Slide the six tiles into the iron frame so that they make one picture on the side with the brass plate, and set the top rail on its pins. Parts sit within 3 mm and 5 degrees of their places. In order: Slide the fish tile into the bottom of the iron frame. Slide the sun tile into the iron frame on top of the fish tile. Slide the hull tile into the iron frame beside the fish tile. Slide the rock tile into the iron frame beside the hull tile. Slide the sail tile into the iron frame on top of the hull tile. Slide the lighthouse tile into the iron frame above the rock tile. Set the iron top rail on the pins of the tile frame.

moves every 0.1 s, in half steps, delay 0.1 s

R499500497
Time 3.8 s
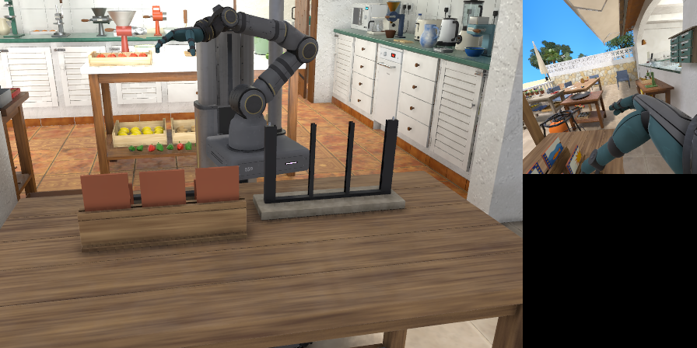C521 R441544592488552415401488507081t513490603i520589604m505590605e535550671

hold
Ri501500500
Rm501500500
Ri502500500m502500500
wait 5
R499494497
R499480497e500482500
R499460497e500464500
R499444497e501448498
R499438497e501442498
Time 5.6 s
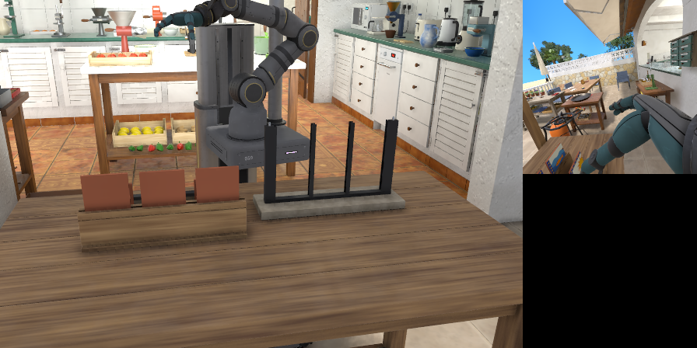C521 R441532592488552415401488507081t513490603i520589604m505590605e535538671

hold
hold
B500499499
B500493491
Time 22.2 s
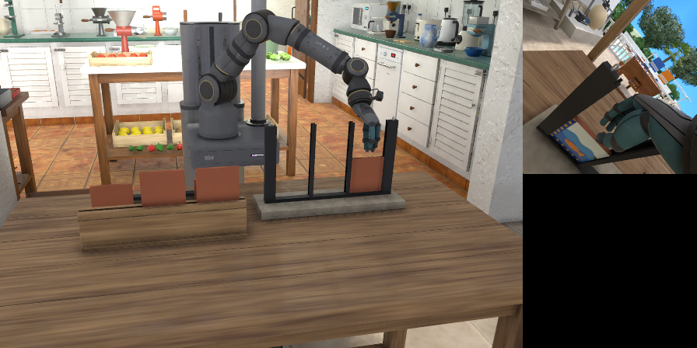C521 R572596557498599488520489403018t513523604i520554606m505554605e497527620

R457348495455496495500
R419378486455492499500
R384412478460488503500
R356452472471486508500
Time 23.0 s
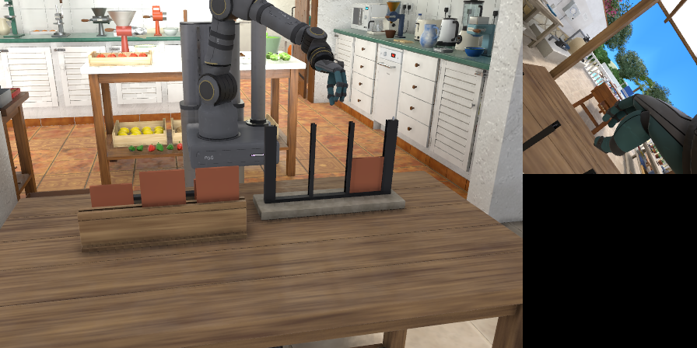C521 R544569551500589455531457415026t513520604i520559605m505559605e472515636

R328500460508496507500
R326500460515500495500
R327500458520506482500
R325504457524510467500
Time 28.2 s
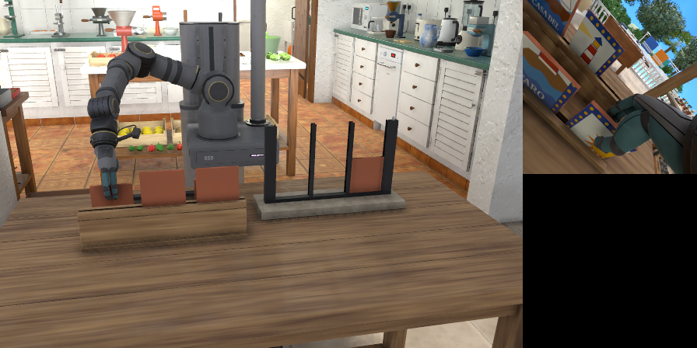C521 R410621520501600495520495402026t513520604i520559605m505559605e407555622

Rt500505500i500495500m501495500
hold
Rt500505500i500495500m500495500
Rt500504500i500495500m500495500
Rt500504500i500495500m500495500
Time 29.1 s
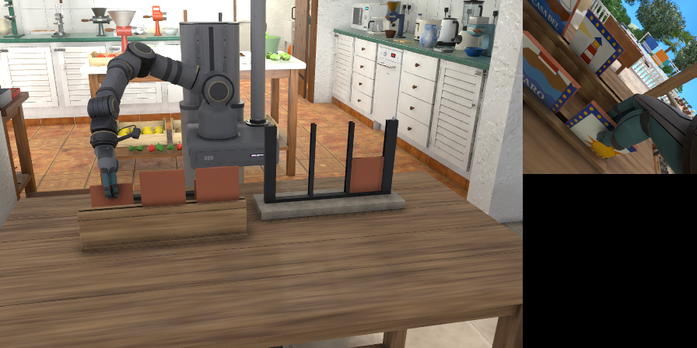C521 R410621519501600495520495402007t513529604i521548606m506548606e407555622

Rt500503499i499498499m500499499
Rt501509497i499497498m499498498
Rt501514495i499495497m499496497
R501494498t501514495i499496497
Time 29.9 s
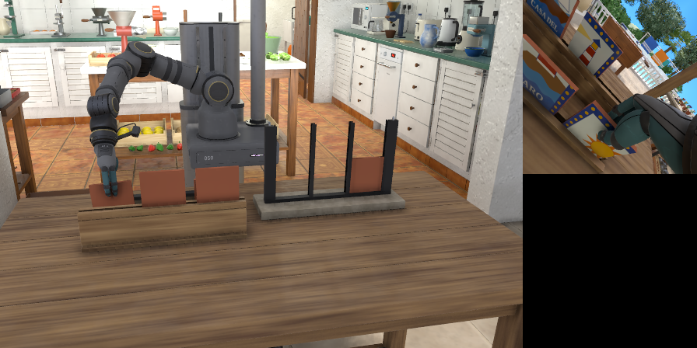C521 R410618519501600495520495402003t513530604i520546606m505546605e407553623

R506370500
R520348504
R540338508
R566342514
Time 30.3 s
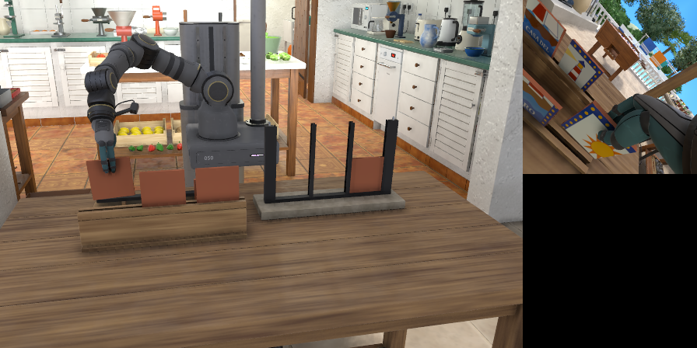C521 R410601520501600495520495402003t513530604i521546606m505546605e409548624

R591354520
R617372526
R634390531
R646408534
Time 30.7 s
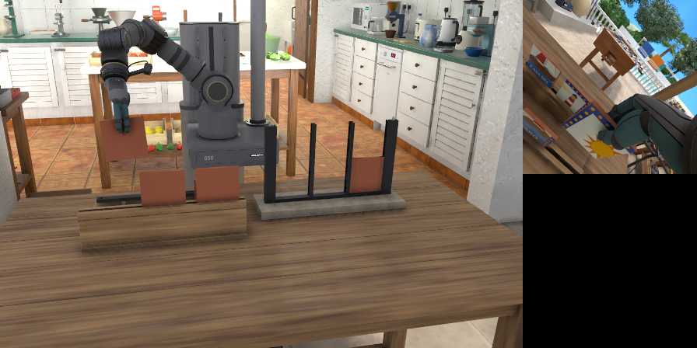C521 R425575523501600495519495402003t513530604i521546606m505546605e419534629

R655424537
R662440538e565448526
R665452539e564454522
R668462538e564460517
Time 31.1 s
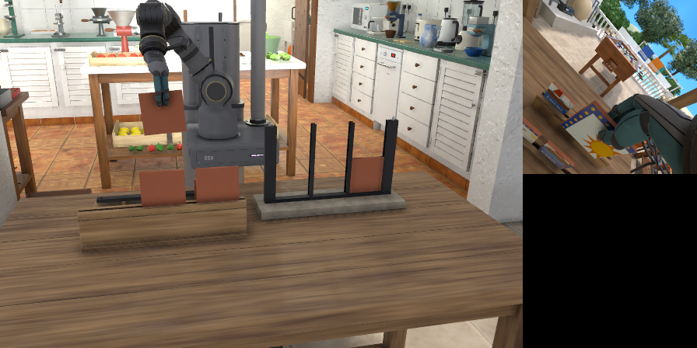C521 R446564528501600495519495402003t513530604i521546606m505546605e427526632

R670468539e568462513
R672474540e571466507
R672480540e572470503
R672486540e576474499
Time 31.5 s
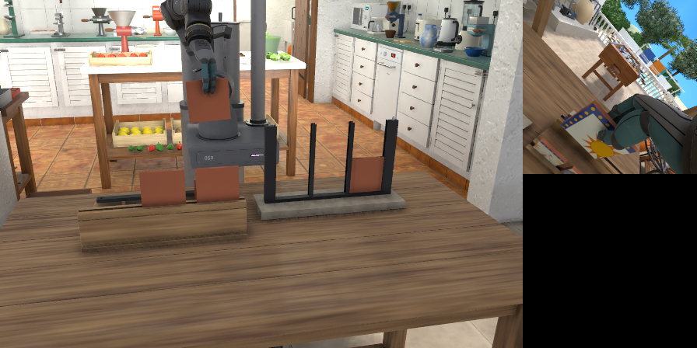C521 R472559534501600495519495402003t513530604i521546606m505546605e438520635

R672490540e581476496
R674494540e588480495
R674496540
R674498540
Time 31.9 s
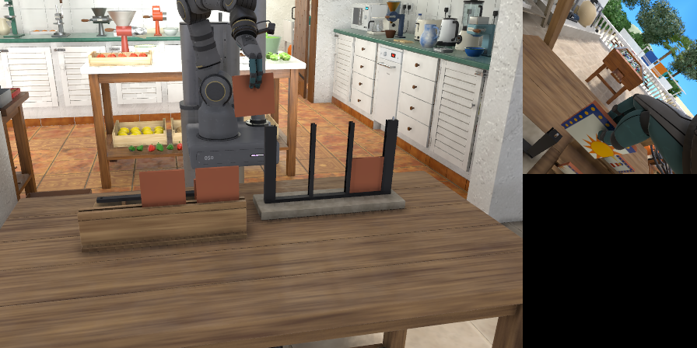C521 R503557541501600495519495402003t513530604i521546606m505546605e455515634

R674498540
R671500542
R671500542
R672504540
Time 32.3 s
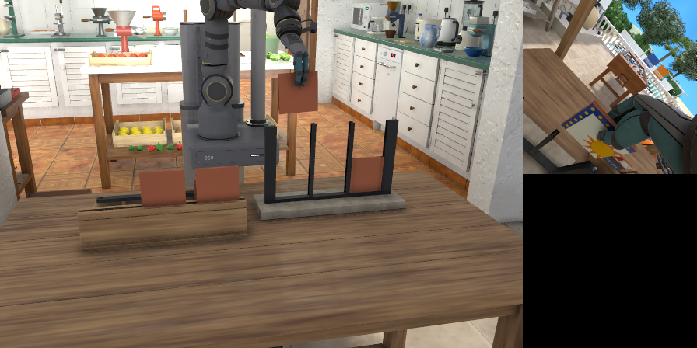C521 R527557546501600495519495402003t513530604i521546606m505546605e469515635

R672508540
R664512537
R652512536
R624508529
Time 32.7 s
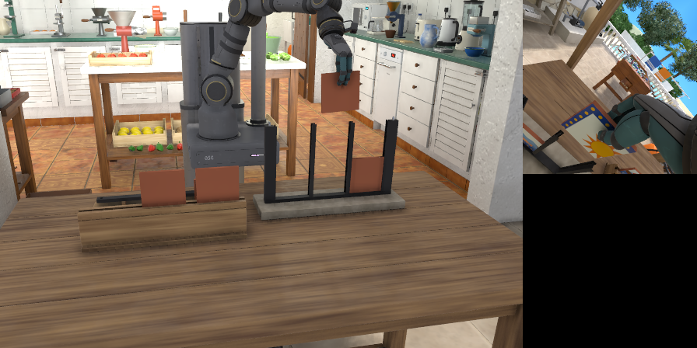C521 R557558553501600495519495402003t513530604i521546606m505546605e495522635

R590506522t501511496i498493497
R555502514
R527500507
hold
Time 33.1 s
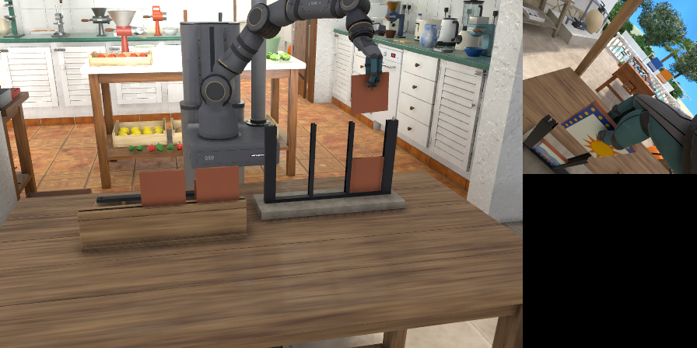C521 R572559557501600495520495402003t513530604i520546605m505546605e503528633

hold
hold
hold
hold
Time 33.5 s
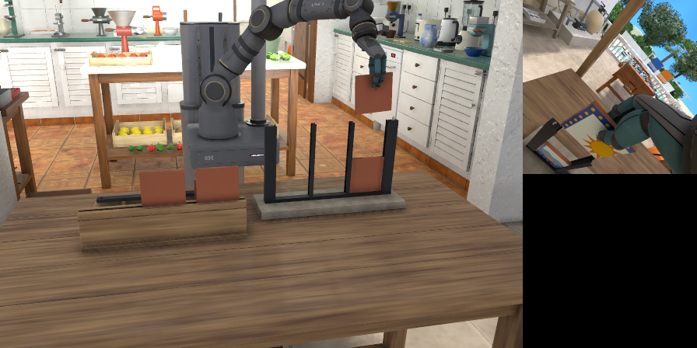C521 R573559557501600495520495402003t513530604i520546605m505546605e504528632

R496496498
R494496498
R493496497
R494496498
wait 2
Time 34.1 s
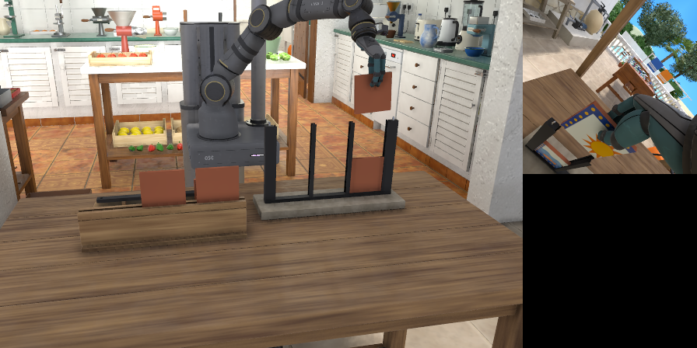C521 R572559557501600495520495402003t513530604i520546605m505546605e503528632

hold
R501506498499502508500
R504514500498504514500
R504524500498504514500
R503526499
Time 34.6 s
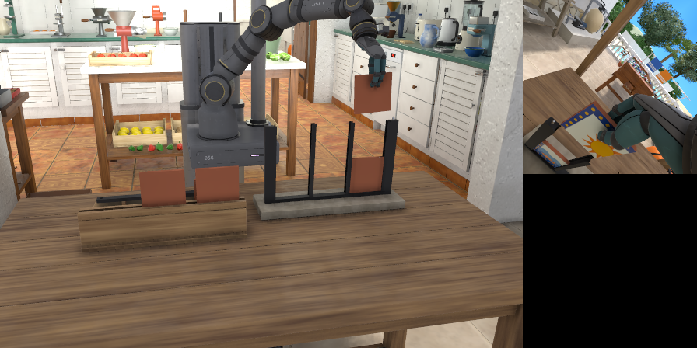C521 R573560557497600495519495402003t513530604i520546605m505546605e506530632

R498526499e511506511
R498526499e506504511
R498528499
R500526500500500500500
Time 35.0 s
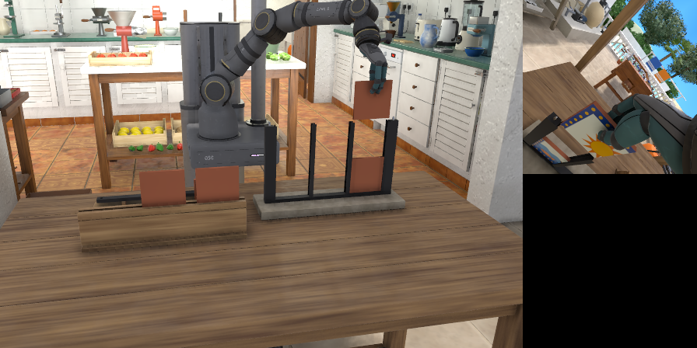C521 R573564557494600494518496402003t513530604i520546605m505546605e507531633

R498518499
hold
hold
hold
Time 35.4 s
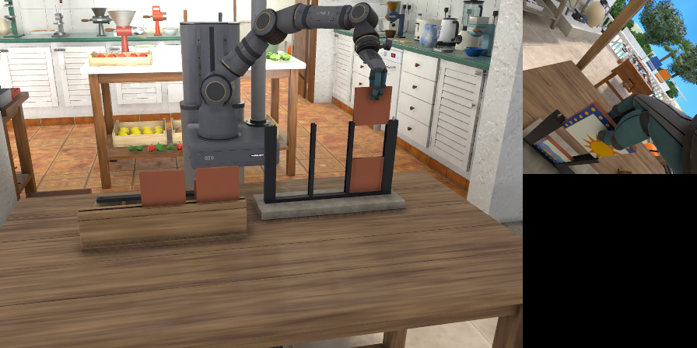C521 R573567557494600494518495402003t513530604i520546605m505546605e507531634

hold
R497508501
R497520501
R497542501
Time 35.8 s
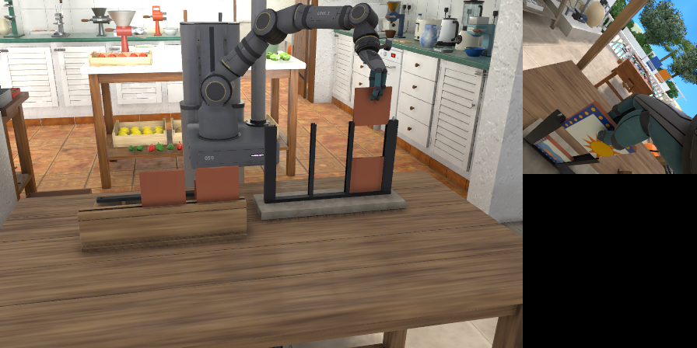C521 R573568557494600494518496402003t513530604i520546605m505546605e507531634

R498562499
R496580498
R498588499
R498582499
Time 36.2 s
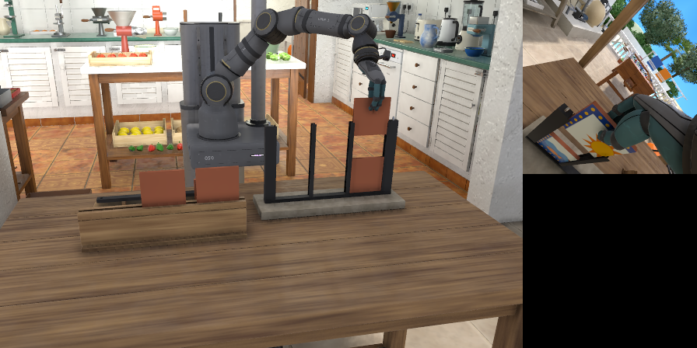C521 R573578557494600494518496402003t513530604i520546605m505546605e508531636

R498568499
R498548499
R497532501
hold
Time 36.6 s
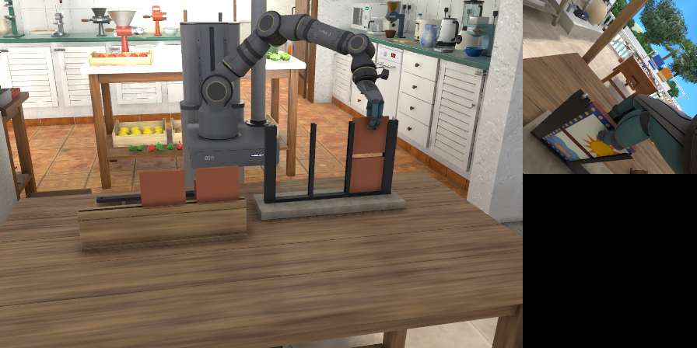C521 R573589557494600494518495402003t513530604i520546605m505546605e510533636

R498508499
Rt500510497m500494497
hold
hold
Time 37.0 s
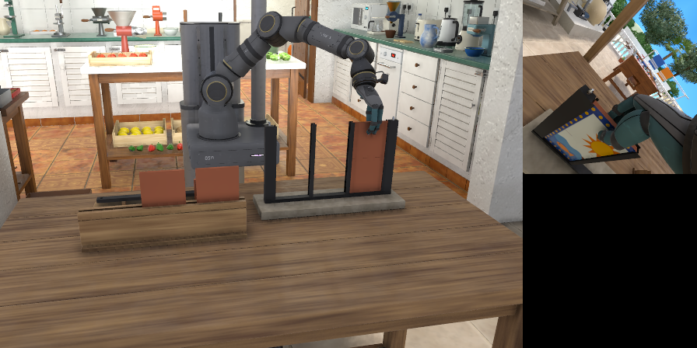C521 R573590557494600494518496402003t513530604i520546605m506546605e510533636

hold
R498494499t500508497i499495498m499496498
R498488499t500503499i500498499m500499499
R498472499t500499500i500501500m500501500
R496454498497502501500t500499500i500501500m500501500
R491426496491508505500t500498500i500502500m500502500
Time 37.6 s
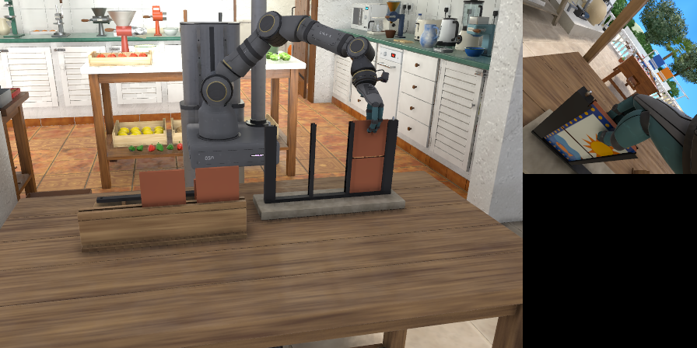C521 R573588557494600494518496402006t513529604i521547605m506548605e510533636

R480404492482520512500t500498500i500502500m500502500
R453396479468536521500t500494500i500507500m500507500
R424404465454548529500t500492500i499510500m500510500
R393428450444556531500t500494500
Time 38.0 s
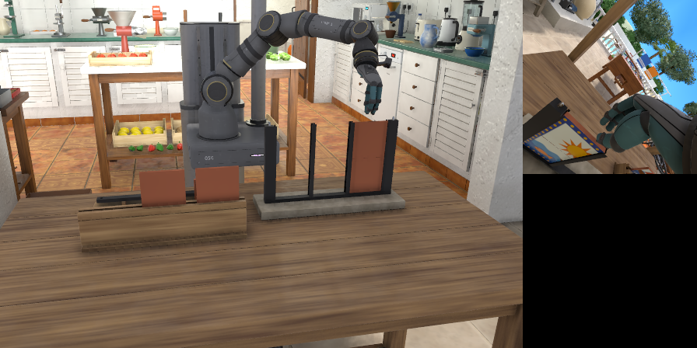C521 R567573554483597483504483402018t512523604i521553605m505554605e510533638

R373450440440554532500e526526541
R359470434442542526500i500502500
R350478428449528520500i500501500
R346480427462516513500
